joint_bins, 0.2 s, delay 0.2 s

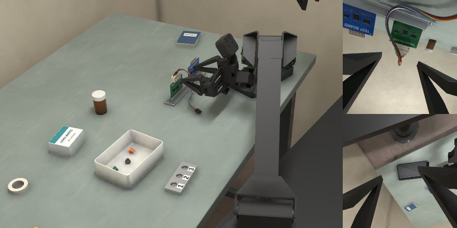R joints 50 8 81 2 91 51, 314 -159 249, -3 2 -100, 3 100 1, 66. L joints 59 47 84 -97 67 132, 511 86 88, 97 16 -17, -16 99 -2, 66. Camera -247 1042 827, 54 -61 -58, -77 -63 -5

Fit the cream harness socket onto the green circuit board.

128 128 128 128 128 128 255 135 120 134 133 133 125 255
